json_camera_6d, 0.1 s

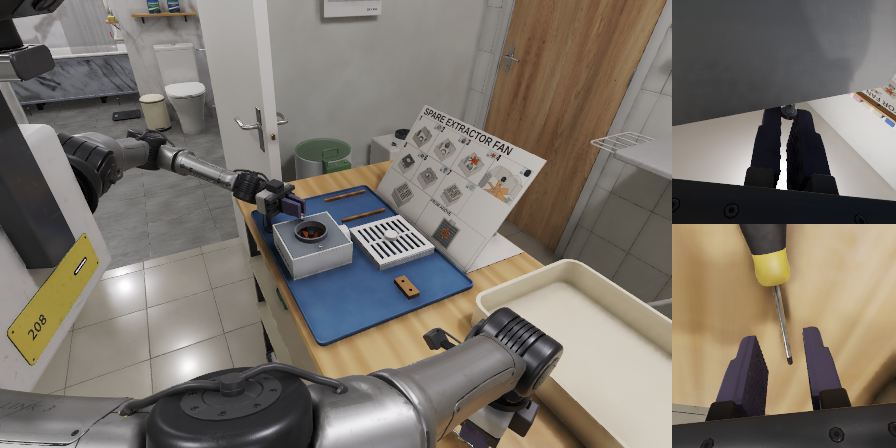R 205 286 521, 0 82 57, 66 -43 62, 30. L -93 -40 920, 82 33 -47, 57 -47 67, 9. Base. Camera 598, 1 -82 -57
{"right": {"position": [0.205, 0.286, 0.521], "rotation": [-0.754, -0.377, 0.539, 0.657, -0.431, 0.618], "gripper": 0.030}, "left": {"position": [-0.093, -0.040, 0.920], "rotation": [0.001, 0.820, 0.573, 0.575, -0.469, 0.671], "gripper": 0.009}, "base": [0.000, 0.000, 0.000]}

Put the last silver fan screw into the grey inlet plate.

{"right": {"position": [0.205, 0.286, 0.521], "rotation": [-0.754, -0.376, 0.539, 0.657, -0.431, 0.618], "gripper": 0.030}, "left": {"position": [-0.091, -0.037, 0.923], "rotation": [0.001, 0.820, 0.573, 0.575, -0.469, 0.671], "gripper": 0.000}, "base": [0.000, 0.000, 0.000]}
